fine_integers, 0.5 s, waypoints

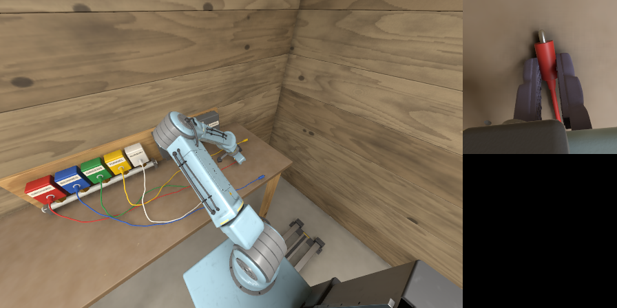R 491 -280 15, -4 -44 -90, -100 8 0, 14. Base. Camera 6 136 664, 58 -43 -69, -60 -80 0
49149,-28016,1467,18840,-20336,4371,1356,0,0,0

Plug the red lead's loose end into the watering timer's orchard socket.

51337,-23963,12482,22786,-16672,5291,44,1,10,0
